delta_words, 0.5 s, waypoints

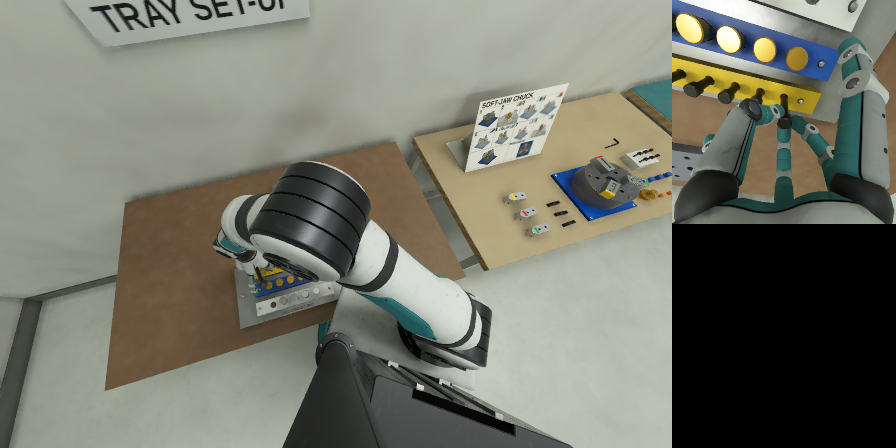R -257 780 191, 0 100 0, -92 0 40, 12, tips 0 -13 146, 90 -29 146, 9 12 146, -9 12 146, -98 -32 141. Base. Head 18 66. Camera 875, 0 91 41, 100 0 0

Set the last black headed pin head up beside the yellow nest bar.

R down 8 close 12t500516490i500500500m490488491r510488491l499499499 B500500500
